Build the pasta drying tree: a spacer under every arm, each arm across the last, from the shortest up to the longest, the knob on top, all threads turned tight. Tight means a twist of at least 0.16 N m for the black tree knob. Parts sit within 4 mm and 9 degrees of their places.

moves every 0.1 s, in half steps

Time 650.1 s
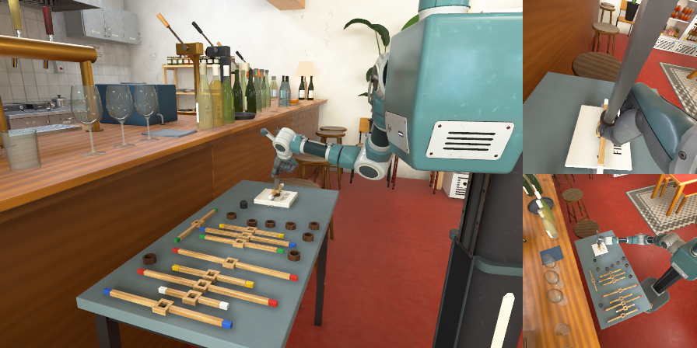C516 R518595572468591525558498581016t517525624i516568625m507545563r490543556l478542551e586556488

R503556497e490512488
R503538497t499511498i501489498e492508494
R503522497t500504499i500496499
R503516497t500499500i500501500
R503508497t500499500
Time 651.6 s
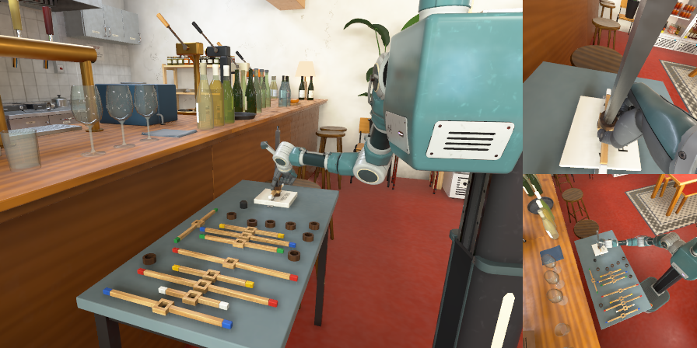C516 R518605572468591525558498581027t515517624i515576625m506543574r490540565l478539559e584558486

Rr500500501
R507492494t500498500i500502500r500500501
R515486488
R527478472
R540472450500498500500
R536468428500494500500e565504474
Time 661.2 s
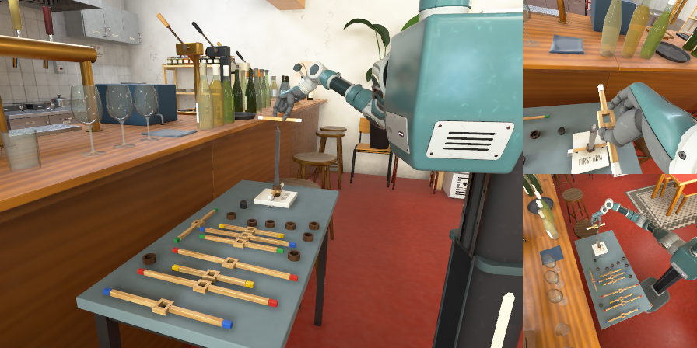C516 R521534578467591473435499576022t515521624i515572625m506545564r490543557l478542552e596519509

R500496494
hold
R501498496
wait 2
R498502486498500499500
R493506475495502497500
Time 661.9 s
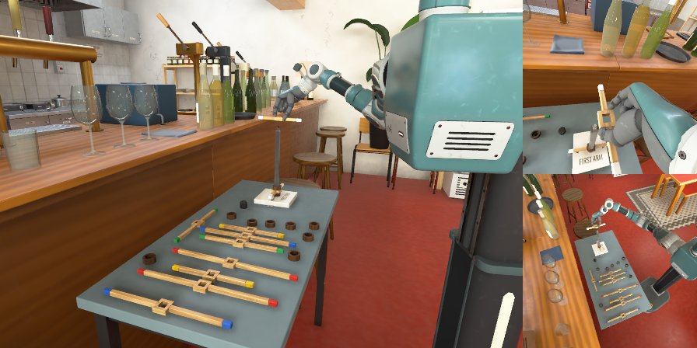C516 R520534577468591473435500576022t515521624i515572625m506545564r490543557l478542552e597519509

R492516471495502497500
R493524475497500497500
R498534484
R500540494
R501542498
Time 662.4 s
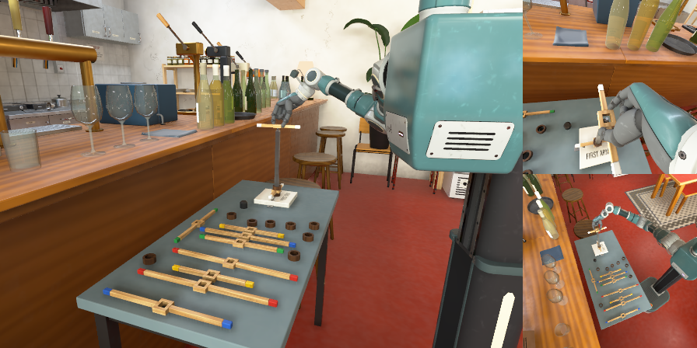C516 R519541573470591471435503576022t515521624i515572625m506545564r490543557l478542552e598523507

R499542498
R501556498e504514493
R501574498e506518490
R501588498
R501594498
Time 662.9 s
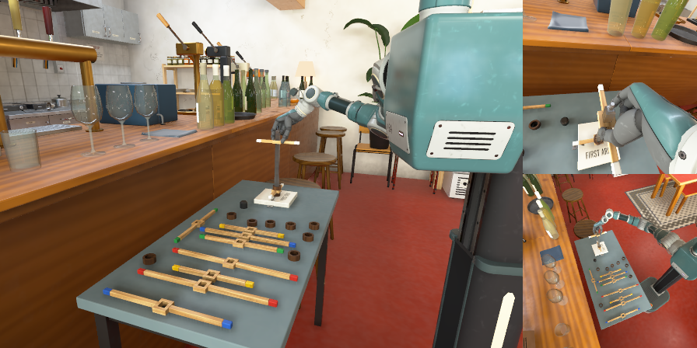C516 R519559573470591471435503576022t515521624i515572625m506545564r490543557l478542552e600528505

R501594498
R501596498500502500500
R501596498
R501594498
R501590498t501508499m500500501
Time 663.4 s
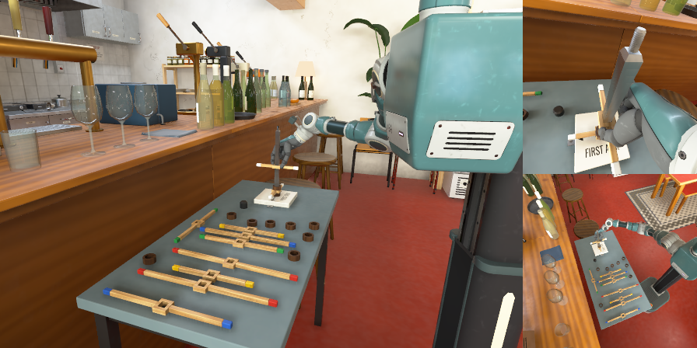C516 R519585572470591470435504576022t515521624i515572625m506545564r490543557l478542552e596538501

R501584498
R501566498
R501544498t501507499i501494499
R501526498t500502500i500498500
R501516498t500499500i500501500
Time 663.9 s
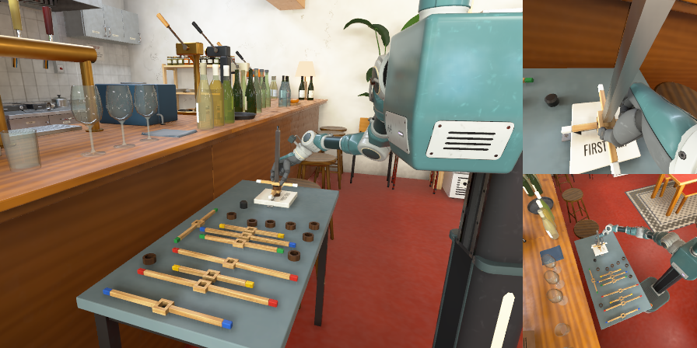C516 R518601572470590470435504576023t515521625i515572626m506545564r490543557l478542552e591543498

R501506498t500499500i500501500
R501502498t500498500i500502500
Rt500498500i500502500
Rt500495500i500505500m500500501r500499501l500499501
Ri500504500m500499505r500498503l500498503
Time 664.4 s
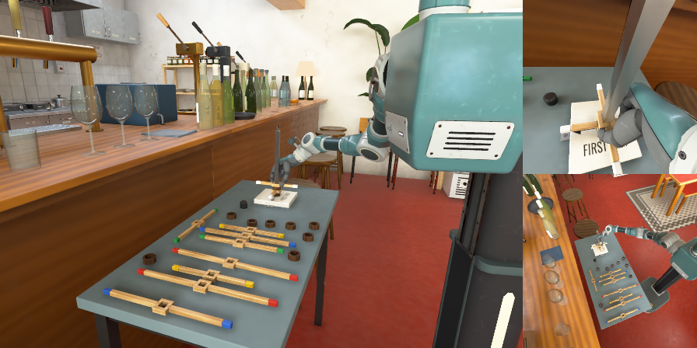C516 R518602572470591470435503576028t515517625i515576626m506545565r490542557l478541552e590544498

Rt500498500m500499507r500498504l500499502
R501494496m500499507r500497504l501498503
R503484497r500498503l501499505
R507470502m500500502r500500502
R520464513m500500501r500500502
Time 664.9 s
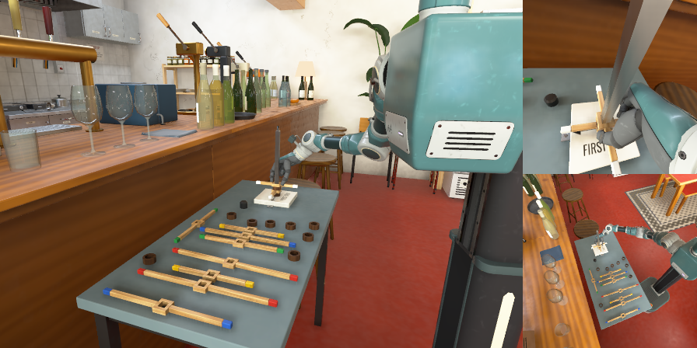C516 R519599572470591470435503576031t515515625i515578626m506543573r490539563l479539558e591543499

R534464524t500503500i500498500m500500501r500501503l500500502
R549470526t500505499i500495499r500501502l500500501
R554476516500502500500t500502500i500498500e521480507
R550482484500506500500
R544488448501508502500
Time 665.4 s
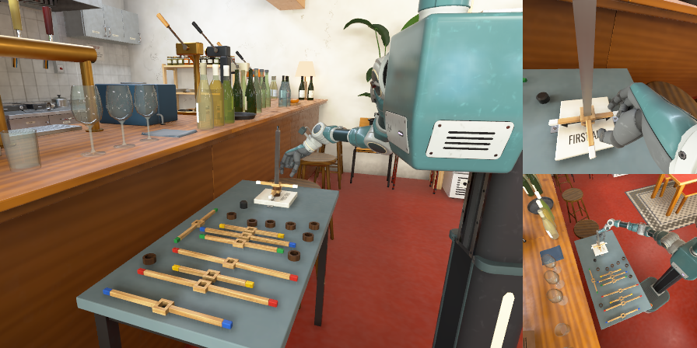C516 R530592576469591471437503578027t515518624i515576626m506543574r490540566l479539560e599539499

R535494409502510501500
R526498383502514501500
R517502367501514502500
R508508363501514502500
R499514361500512500500
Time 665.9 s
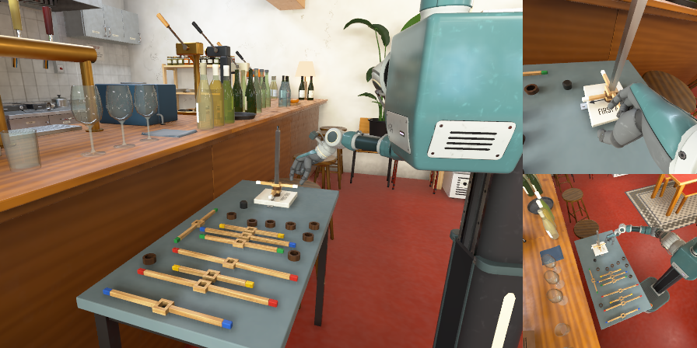C516 R537593548465591478447501585027t515517625i515576626m506543574r490540566l479539560e623546477

R497520362500512500500
R496526364501512502500
R494532367501510502500
R488540383501508502500
R483548407500506500500e495528422
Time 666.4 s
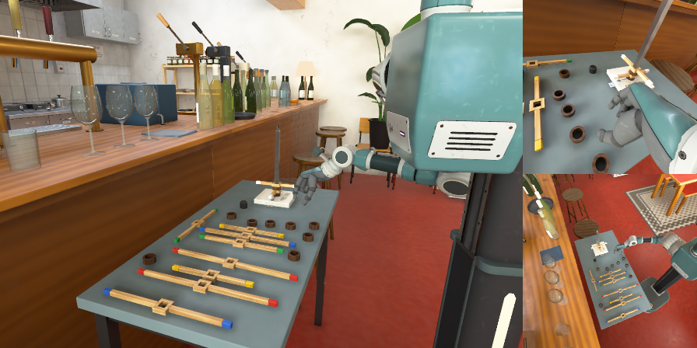C516 R536600514463591483457499590027t515517625i515576626m506543574r490540566l479539560e629557448

R482544441e499510467
R484534471e505496503
R491520490e504494513
R497508497500500500500e503496510
hold
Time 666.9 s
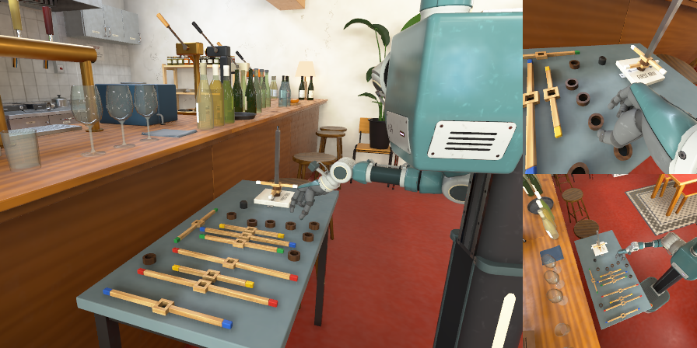C516 R533608506463591484458499591027t515517625i515576626m506543574r490540566l479539560e629558444

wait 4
R498500501
hold
hold
hold
R491508496
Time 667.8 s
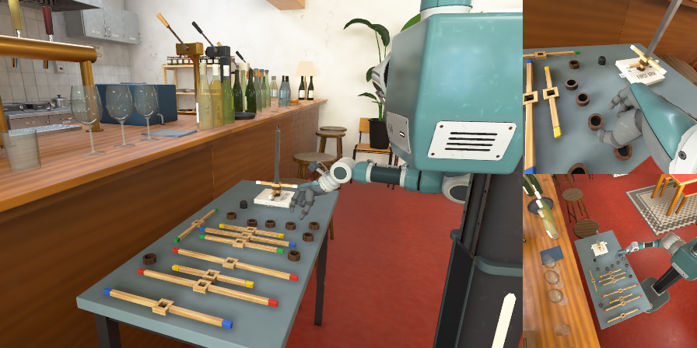C516 R532608506463591484458499591027t515517625i515576626m506543574r490540566l479539560e630558445

R483518492
R476532488
R475540486t500503500i500497500e479516500
R483536490t500505500i500494500e487510504
R493528498t500505500e493504504
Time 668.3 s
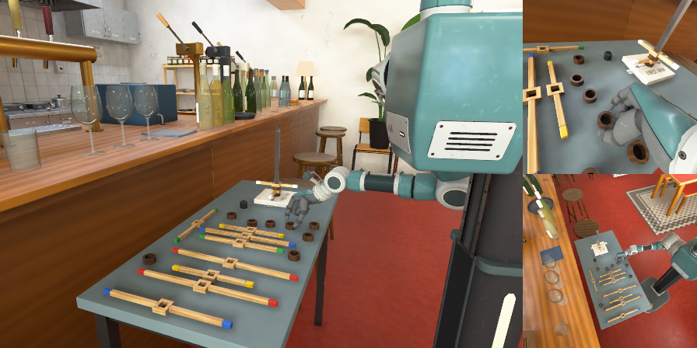C516 R528616504463591484458499591023t515520625i515573626m506543574r490540566l479539560e625562444

R498516499t500505500i500494500e496502501
Rt500505500i500494500e499500502
Rt500502499i500497499
Rt500508498i501492498m500500498r500500499l500500499
Rt501514496i502486496m500500497r500500497l501500497
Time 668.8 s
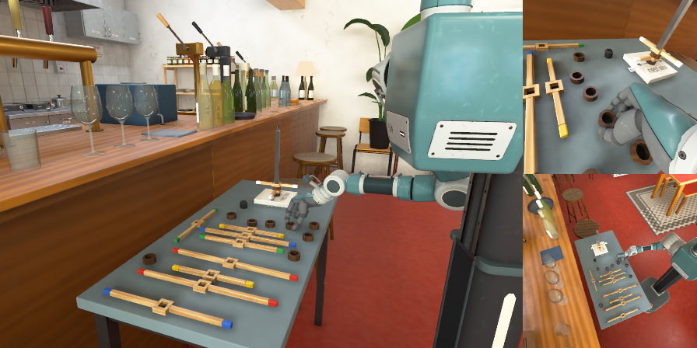C516 R527618503463591484458499591019t516522624i515569625m506543574r490540565l479539559e624562444

Rt501517496i502485496m500500497
R500498500i502484496m500500497r500500497l501500497
R500486500m500500497r500500497l500500497
R500470500t500513498i501487497m500500497
R499442502t500508499i500492498m500500497r500500497l500500498
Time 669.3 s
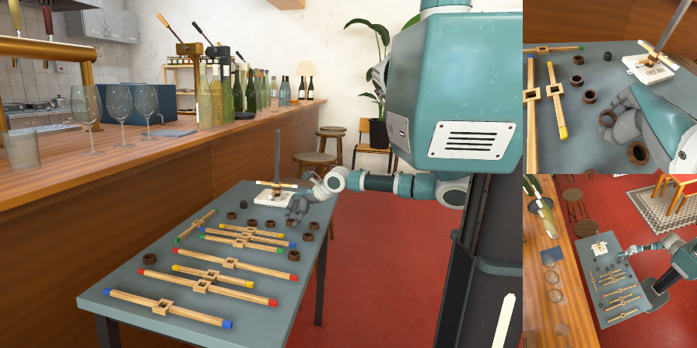C516 R528614504463591484458499591017t515523624i515568625m507544568r491540560l479539555e625561444

R499416511t500507499i500493499m500500497l500501498
R497396528m500500497r499501498
R496388545m500501498l500501499
R496386559i501493498r500502499l500501499
R495388566
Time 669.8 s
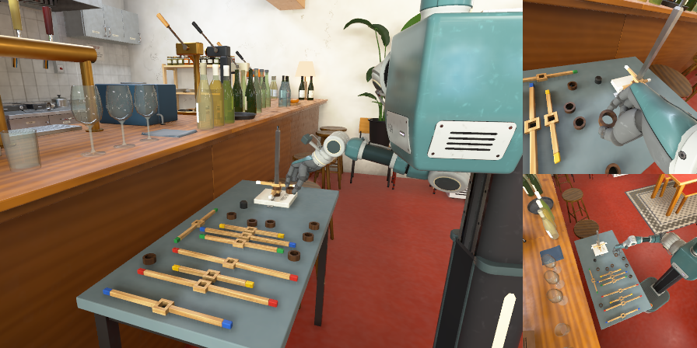C516 R527585516463591484459499591018t515523624i515569625m507544564r490541558l478541552e627555458

R496390568
R494390568
R495392572
R494394574
R494396576
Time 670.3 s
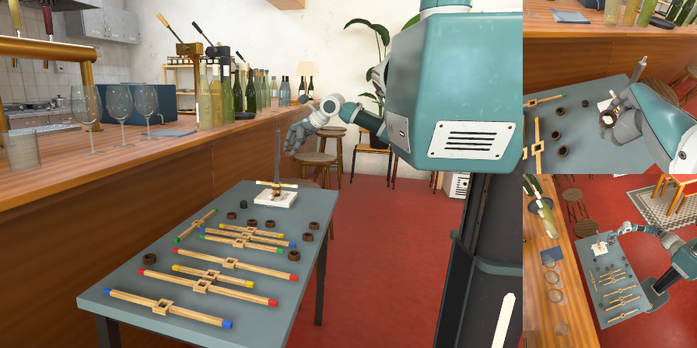C516 R526557536462591484459499591018t515523624i515569625m507544564r490542557l478541552e623544480

R492398577e467446576
R492402583
R491408588
R489426594
R487450597t501509498i501491498
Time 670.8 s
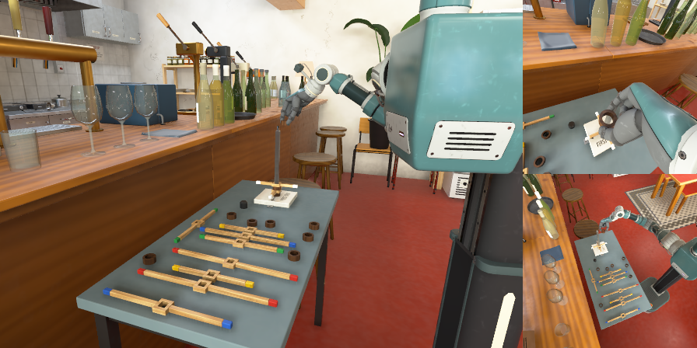C516 R524534559462591483458500591018t515523624i515569625m507544564r490542557l478541552e612530498

R487478597502502499500t501508498i501492498r499501499l500501500
R490500590t501510498i502491498m500500499l500501499e463458533
R495510566t501511498i502489498
R498512538t501513497i502488497
R500508515t501514497i501486497
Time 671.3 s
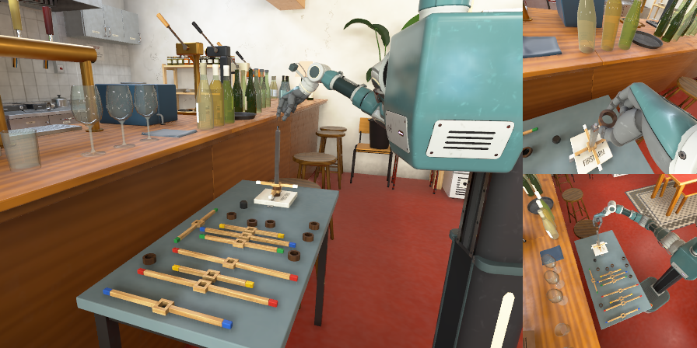C516 R522534577462591483459500591018t515524624i516569625m507544564r490543557l478542551e603521506

Rt501509498i501491498m500501499r500500499
Rt500506499i500493499
Rm500500501r500500501
Rr500500501l501500501
hold
hold
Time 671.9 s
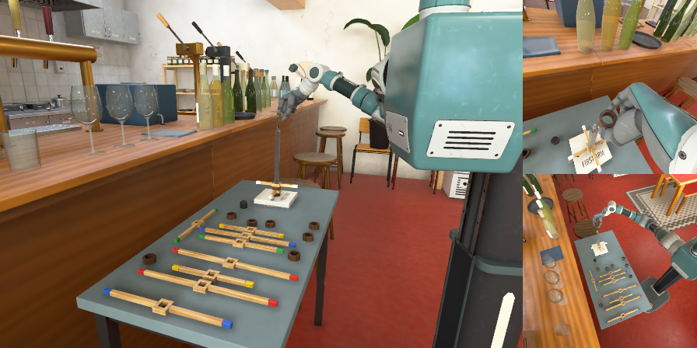C516 R522534577462591484459499591019t515523624i515569626m507545564r490543557l479542552e603521506

R501498496
hold
R501500496
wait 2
R494500487
R486504479
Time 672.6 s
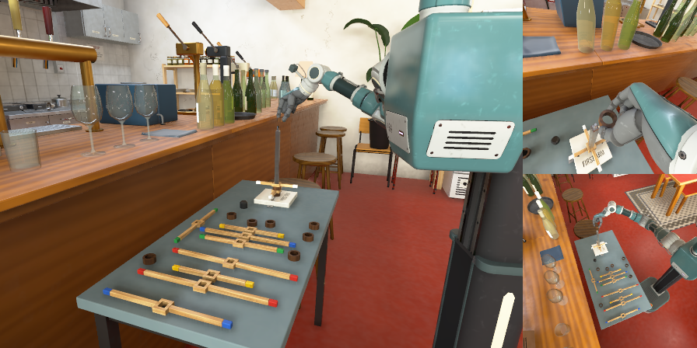C516 R522534577462591484459499591019t515523624i515569626m507545564r490543557l479542552e604521506

R483512476
R483518478
R491530484
R498538492
R501540498
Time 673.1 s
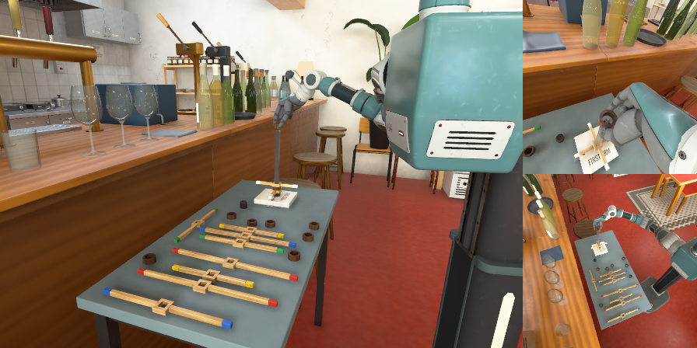C516 R519541572462591484459499591019t515523624i515569626m507545564r490543557l479542552e605524504

R499540498
R501554498e507510494
R501570498
R501582498
R501588498
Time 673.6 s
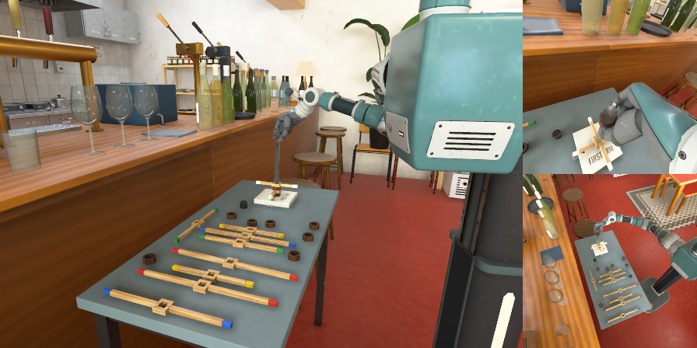C516 R518557573462591484459499591019t515523624i515569626m507545564r490543557l479542552e606529502

R501592498
R501592498
R499592498e489524491
R499592498e485524492
R501586498t500508499i502492498e483526492
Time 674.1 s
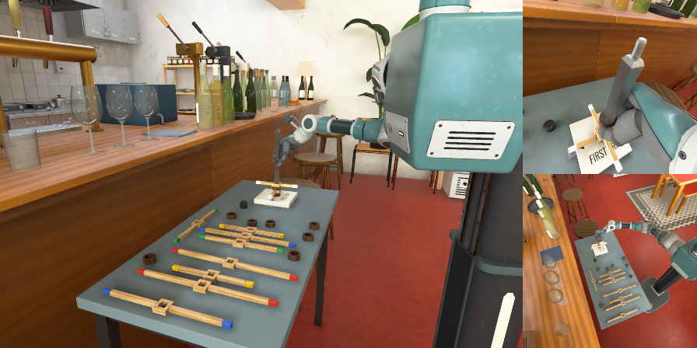C516 R518583572462591484459499591019t515523624i515569626m507545564r490543557l479542552e605536498

R501578496t500507499i501493498e481526491
R501560496
R501540498t500506499i500495499
R499524498t500502500i500498500
R501516498t500499500i501500500
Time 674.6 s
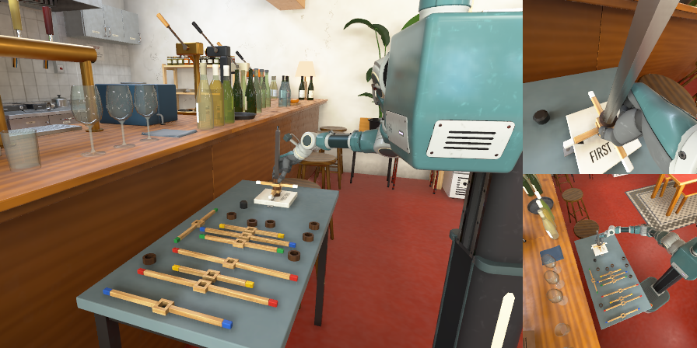C516 R518598572462591484458499591019t515522625i515569625m507545564r490543557l479542552e602541496

R501508498t500499500i501501500
Rt500498500i500502500
Rt500498500i500503500
Rt500495500i500506500m500500502r500499501l500499501
Rt500497500m500499505r500498504l500498504
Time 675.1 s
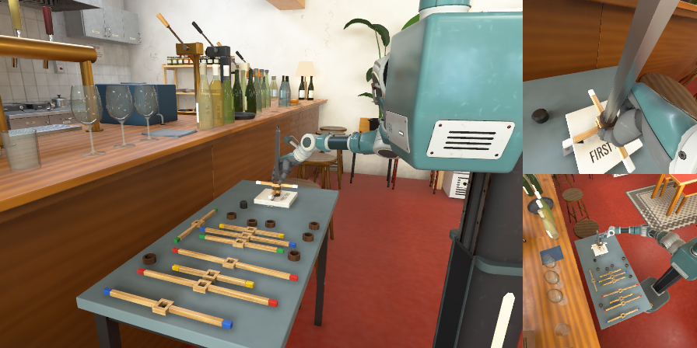C516 R518599572462591484458499591025t515519625i515573625m507545565r490542557l479541552e601541496

Rm500499507r500499504l500499503
Rm500500506l500500503
Rm500500504r500500502l500500503
Rm500500503r500500502l500500502
Rr500500502l500500502
Rr500500502
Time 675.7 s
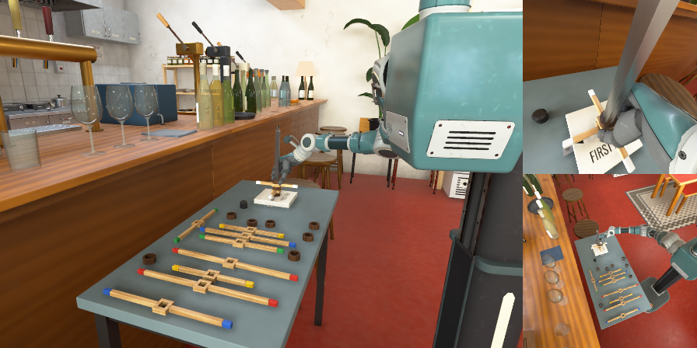C516 R518599572463591484458499591028t515517625i515576625m507544574r490541564l478540558e601541496

Rr500500502
R506492498t501498500i500502500l501499501
R513486503r500499501
R531478508500498500500r500499501
R554472514500496500500t500499500
R564472505500492500500
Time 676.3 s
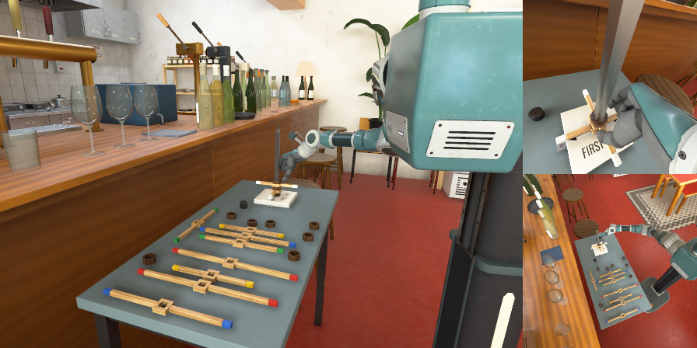C516 R525595574463591483457499590030t515515625i515578625m507544574r490540566l479539559e605539496

R561478487500484500500
R545486461500474500500
R526494430500464500500
R506502407500456500500
R482506391500448500500
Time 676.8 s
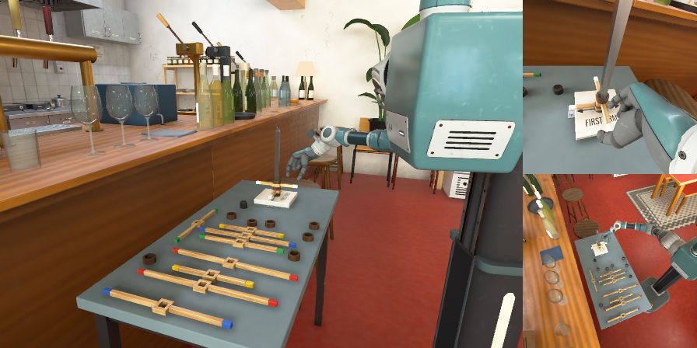C516 R535592561468591474435499576031t515515625i515578625m507544574r490540566l479539559e615540490

R460508385500446500500e502510491
R442512387498446501500e487506506
R429514393498448501500
R418514398498448501500
R413514402500450500500
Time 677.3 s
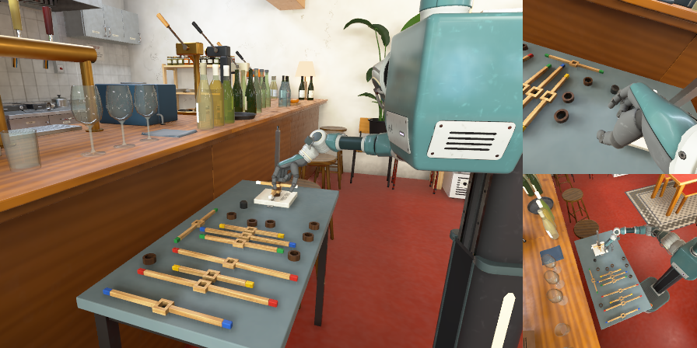C516 R520595533484591461407499536031t515515625i515578625m507544574r490540566l479539559e611543490

R410516407500452500500
R410518408500454500500
R411520410500454500500
R421526416500460500500
R436534426500468500500
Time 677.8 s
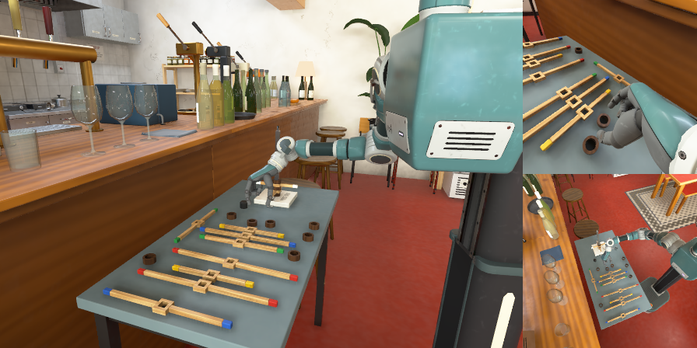C516 R497601509501591458400499495031t515515625i515578625m507544574r490540566l479539559e592547496

R459536441500478500500
R481530462
R497520480500498500500
hold
hold
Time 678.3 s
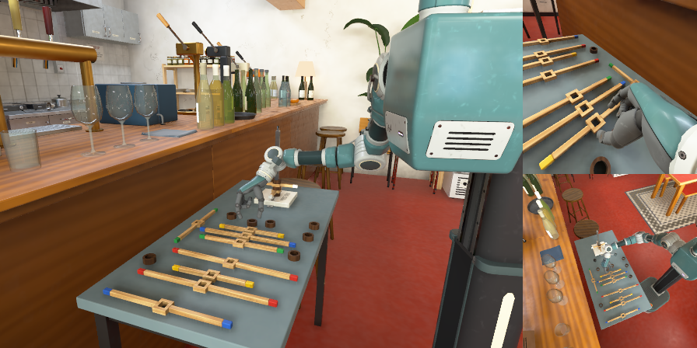C516 R491608500506591458401499484031t515515625i515578625m507544574r490540566l479539559e585551494

R502498499501500502500
hold
R501498498
R502502493
R505512486
